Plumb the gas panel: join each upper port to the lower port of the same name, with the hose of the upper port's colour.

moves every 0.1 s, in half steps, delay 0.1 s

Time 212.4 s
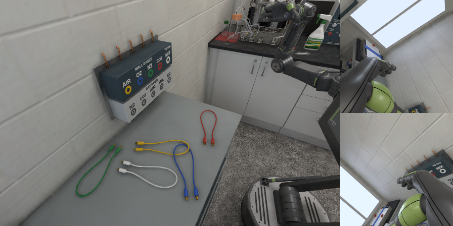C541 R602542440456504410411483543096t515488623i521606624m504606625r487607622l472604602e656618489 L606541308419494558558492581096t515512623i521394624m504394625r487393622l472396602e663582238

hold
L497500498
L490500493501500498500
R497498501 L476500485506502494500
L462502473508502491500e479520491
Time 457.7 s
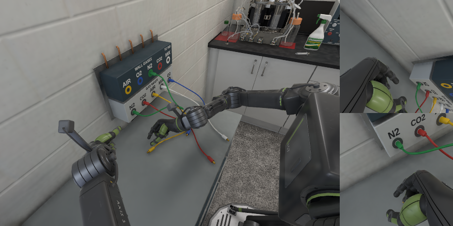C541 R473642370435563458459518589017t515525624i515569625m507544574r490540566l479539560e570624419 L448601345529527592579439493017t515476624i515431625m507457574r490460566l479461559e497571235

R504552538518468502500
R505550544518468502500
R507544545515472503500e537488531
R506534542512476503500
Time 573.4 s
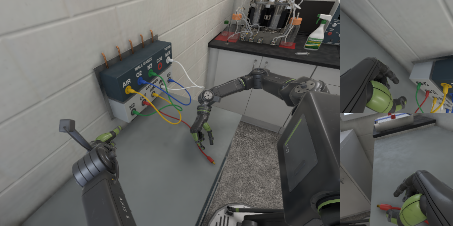C541 R533656372539569439415500447017t515524624i515569625m506543574r490541566l479539560e605613441 L449601346529527592579439493017t515476624i515431625m507457574r490460566l479461559e499571237

R503508492502496501500
hold
hold
R505508489
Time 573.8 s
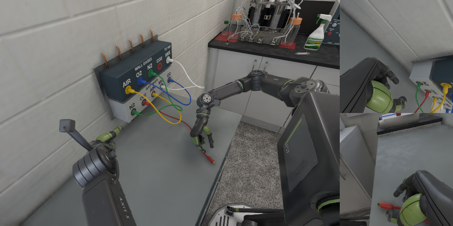C541 R533658371540570441417500444017t515524624i515569625m506543574r490541566l479539560e603615440 L449601346529527592579439493017t515476624i515431625m507457574r490460566l479461559e499571237

R509518479502498501500
R512528470
R513532468502498501500
R511530476
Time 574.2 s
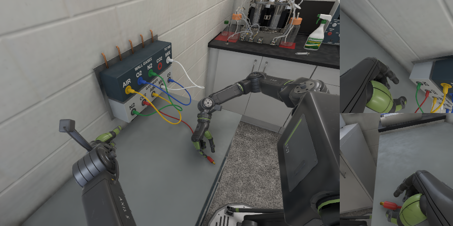C541 R535663367540571442418500443017t515524624i515569625m506543574r490541566l479539560e602617439 L449601346529527592579439493017t515476624i515431625m507457574r490460566l479461559e499571237

R506526487
R503520495
R502512497
R501506498
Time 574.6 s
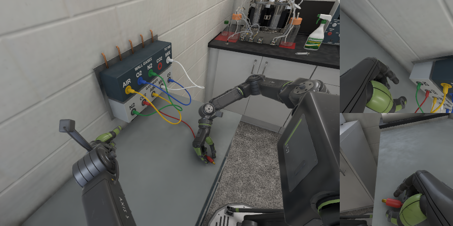C541 R536668364540571442418500443017t516524624i515569625m506543574r490541566l479539560e602620438 L449601346529527592579439493017t515476624i515431625m507457574r490460566l479461559e499571237

R503504499t499506499i500495499l500500499
R503504499500498500500t500514497i501487497m500500497r500500497l501500497
Rt500521494i502480494
R503502499500500500500t500515496i502485496m500500497r500500497l501501497
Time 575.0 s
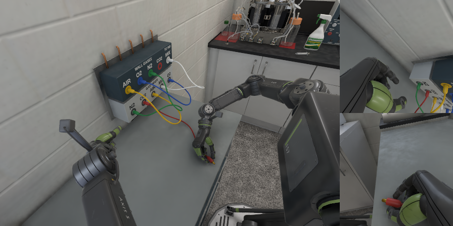C541 R536669364541571442418500442003t517533622i516560623m506543572r490541564l479539558e601621438 L449601346529527592579439493017t515476624i515431625m507457574r490460566l479461559e499571237

Rt499505499i501495499m500500497r500500497l501501497
Rt499503500i500498500m500500497
Rt499512496i501488496m500500497r500500497l500500498
Rt501523491i504478490m500500497r500501497l500500498
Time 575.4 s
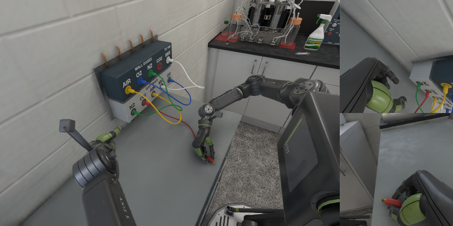C541 R536668364540571442418500443003t517534623i516560624m506544568r490541560l479540555e602621438 L449601346529527592579439493017t515476624i515431625m507457574r490460566l479461559e499571237

Rt501525490i504476489m500500497l500500498
Rt502525490i505476489m500500497r500501498l500501498
Rm500500497r500501498
R503502499m500501498l500501499
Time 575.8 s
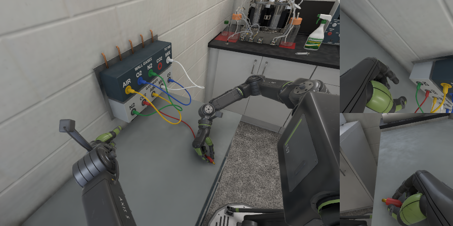C541 R536668364540571442418500443002t517535623i516559624m506544565r490542558l479540552e602621438 L449601346529527592579439493017t515476624i515431625m507457574r490460566l479461559e499571237

Rm500501498r500501498l500501499
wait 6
Rt501522491i504479491
Rt500519493i503481493
R503498499t500518493i503483493
R503494499t500516494i503484494
R503490499t500515495i503484494
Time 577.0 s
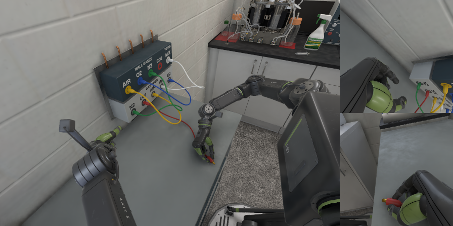C541 R536668364540571442418500443002t517535623i516559624m507545562r490543556l478542551e602621438 L449601346529527592579439493017t515476624i515431625m507457574r490460566l479461559e499571237

R501486498t500509497i502490497
R501478498t500504499i500496499r499501500
R503472499t500504499e497482508
R503468499
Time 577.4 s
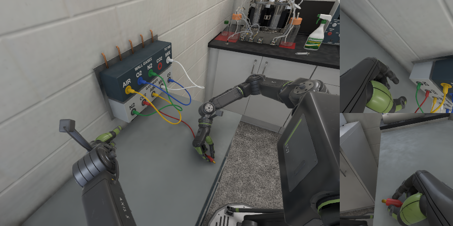C541 R536666364541571442418500443003t516534623i516560624m507545563r490543556l478542551e602620438 L449601346529527592579439493017t515476624i515431625m507457574r490460566l479461559e499571237

R501470498t501506499i501494499
R501480498
hold
Rt500507498i501493498
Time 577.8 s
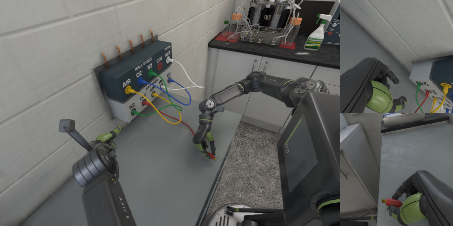C541 R536660364541571442418500443004t516534624i516560625m507545562r489543556l478542551e602616440 L449601346529527592579439493017t515476624i515431625m507457574r490460566l479461559e499571237

hold
hold
R501510498
R501522498
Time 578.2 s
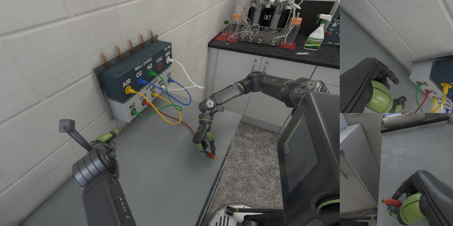C541 R536660364541571442418500443004t516534624i516560625m507545562r489543556l478542551e602616440 L449601346529527592579439493017t515476624i515431625m507457574r490460566l479461559e499571237

R501530498
R503532499
R503526499
R503516499
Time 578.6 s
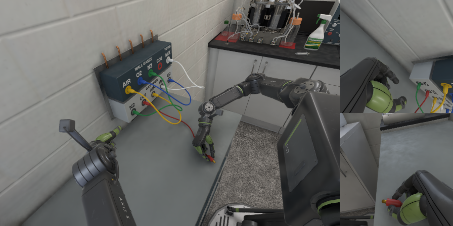C541 R536666364541571442418500443004t516534624i516560625m507545562r489543556l478542551e601619438 L449601346529527592579439493017t515476624i515431625m507457574r490460566l479461559e499571237

R501506498
Rt500508498i501492497
Rt499510497i501490497
Rt500512496i502488496
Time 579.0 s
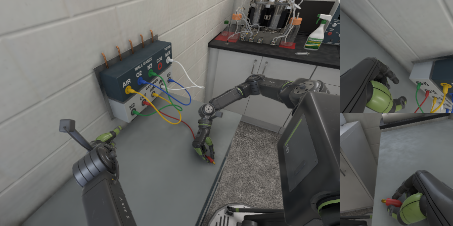C541 R536668364540571442418500443003t517534624i516560625m507545562r489543556l478542551e601620438 L449601346529527592579439493017t515476624i515431625m507457574r490460566l479461559e499571237

R501498498t500513496i502487496
hold
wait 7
Rt501516495i503484494
Rt501518494i503482493
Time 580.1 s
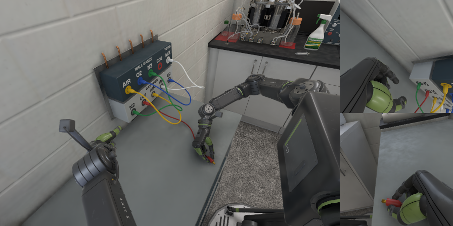C541 R535668364541571442418500443003t516534624i516559625m507545562r489543556l478542551e601620438 L449601346529527592579439493017t515476624i515431625m507457574r490460566l479461559e499571237

Rt500515495i502485494
Rt500513496i501487496
Rt501515495i503485495
Rt501517494i503483494
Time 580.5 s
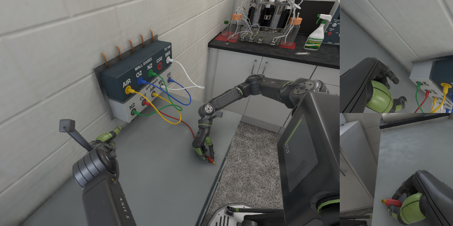C541 R535668364541571442418500443003t516534624i516559625m507545562r489543556l478542551e601620438 L449601346529527592579439493017t515476624i515431625m507457574r490460566l479461559e499571237

Rt501518494i503482493
Rt501515495i502485494
Rt501517494i503483493
Rt501518494
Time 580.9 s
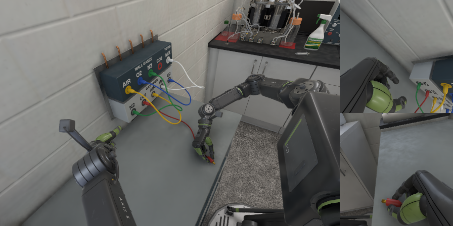C541 R535668364541571442418500443003t516534624i516559625m507545562r489543556l478542551e601620438 L449601346529527592579439493017t515476624i515431625m507457574r490460566l479461559e499571237

hold
Rt501518493
hold
R501496498
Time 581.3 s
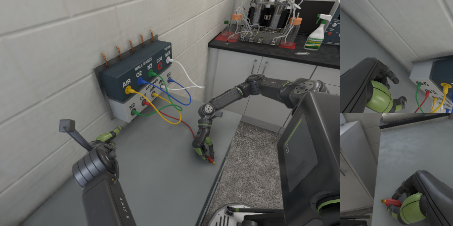C541 R535668364541571442418500443003t516534624i516559625m507545562r489543556l478542551e601620438 L449601346529527592579439493017t515476624i515431625m507457574r490460566l479461559e499571237

R503494499
R503492499t501515495i502485494
R503490499t501508498i501491497
R501484498t501506498i501493497
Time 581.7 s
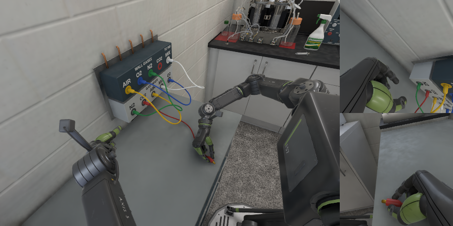C541 R536667364541571442418500443003t516535624i516559625m507545562r489543556l478542551e602619438 L449601346529527592579439493017t515476624i515431625m507457574r490460566l479461559e499571237

R502476497t501507498i501493498
R503472499
R503470499
R503476499
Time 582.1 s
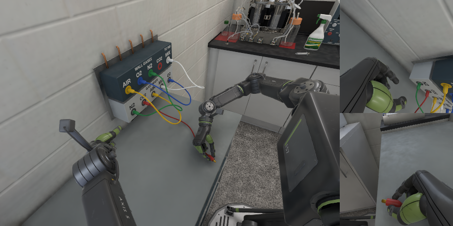C541 R536663364541571442418500443004t516534624i516560625m507545562r489543556l478542551e602618439 L449601346529527592579439493017t515476624i515431625m507457574r490460566l479461559e499571237

hold
R501496498
R501498498
hold
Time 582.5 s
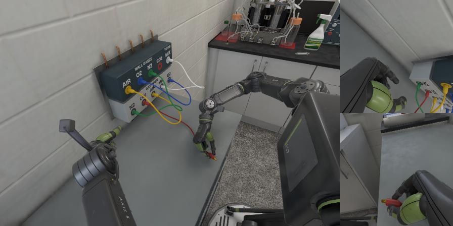C541 R536661364541571442418500443004t516534624i516560625m507545562r489543556l478542551e602617439 L449601346529527592579439493017t515476624i515431625m507457574r490460566l479461559e499571237

hold
hold
hold
Rt501507498i501493498
Rm500500501
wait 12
R501490503500502500500t501508498i501492497r500500501
R501480510499508497500t501512497i502488496
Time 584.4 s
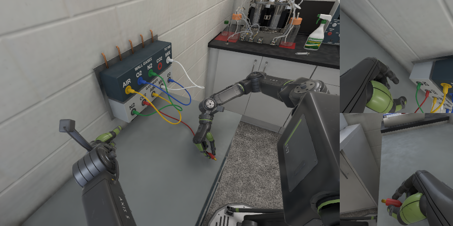C541 R536661364541571442418500443004t517534624i516560625m507545563r489543556l478542551e602617439 L449601346529527592579439493017t515476624i515431625m507457574r490460566l479461559e499571237

R499464521497516493500t501513496r501500500
R498450529495522492500i502487496r500500499
R497440538494528491500
R496432543492532490500m500500499
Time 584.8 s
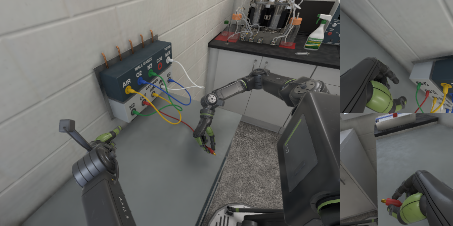C541 R535654368537568437412502452003t517535624i517560625m507545563r490543556l478542551e606613441 L449601346529527592579439493017t515476624i515431625m507457574r490460566l479461559e499571237

R498432544492534490500
R499436542492534490500
R502444542490536489500
R503448540490536489500
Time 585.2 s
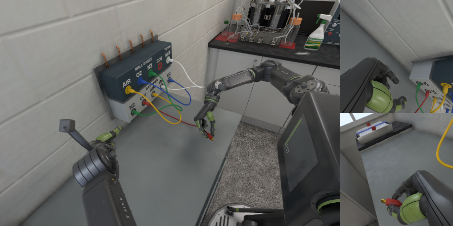C541 R533638378522561424403508478003t516534624i517560625m507545562r490543556l478542551e620601444 L449601346529527592579439493017t515476624i515431625m507457574r490460566l479461559e499571237

R503450540492536490500
R501448539492536490500
R501448539491536492500
R503450540491536492500
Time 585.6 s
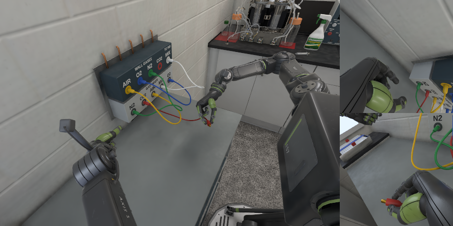C541 R533628386507556417401514501003t516535624i517560625m507545562r490543556l478542551e628594443 L449601346529527592579439493017t515476624i515431625m507457574r490460566l479461559e499571237

R504452538492534490500
R502452537491534492500
R499452538491536492500
R498454539492536495500
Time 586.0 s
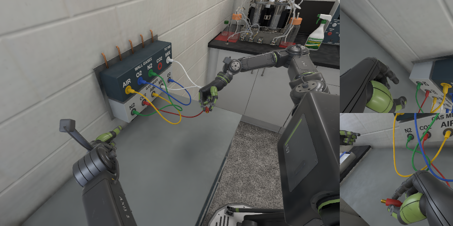C541 R532617396485550414407522529003t516535624i517560625m507545562r490543556l478542551e639584440 L449601346529527592579439493017t515476624i515431625m507457574r490460566l479461559e499571237

R497458538492536495500
R495460537492536495500t503512496e526484489
R495460537489536495500
R495458537491536496500
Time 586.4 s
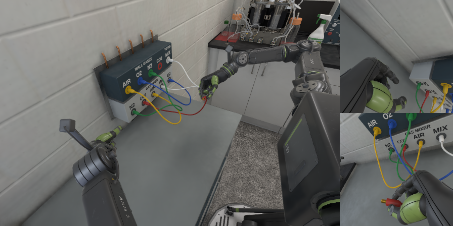C541 R531609404467546418417527549003t516535624i517560625m507545562r490543556l478542551e643580438 L449601346529527592579439493017t515476624i515431625m507457574r490460566l479461559e499571237

R495460537491538496500
R492460538491538496500
R491462537491536496500
R487466539490536493500
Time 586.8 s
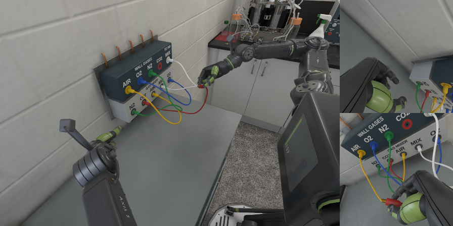C541 R528600413447542426434534567003t517535624i517560625m507545562r490543556l478542551e647576435 L449601346529527592579439493017t515476624i515431625m507457574r490460566l479461559e499571237

R481474540490536493500
R476480541492538495500
R469486544493538496500
R465490547493538496500
